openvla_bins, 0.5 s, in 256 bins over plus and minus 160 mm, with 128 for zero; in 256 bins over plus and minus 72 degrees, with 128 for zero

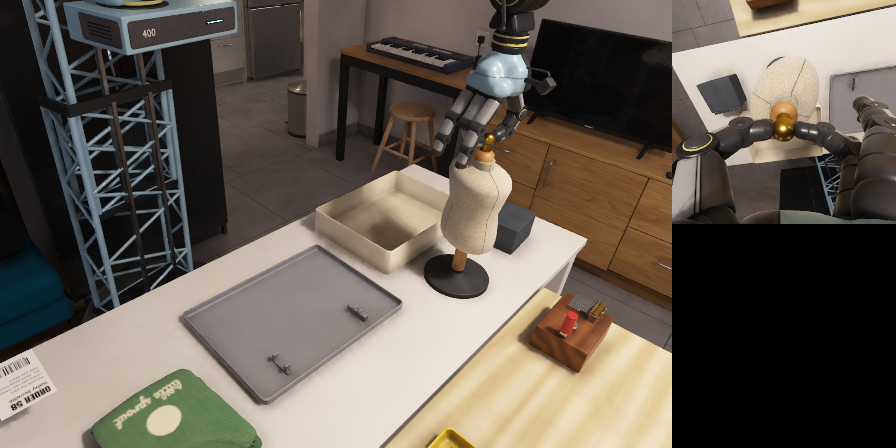R 294 -158 941, -4 83 55, -84 27 -46, 21, tips 0 -23 156, 30 95 176, 0 21 159, -30 99 175. Camera 717, 4 -83 -55

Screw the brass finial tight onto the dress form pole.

128 123 126 128 128 128 57 128 110 134 128 135 125 128 152 137 128 134 125
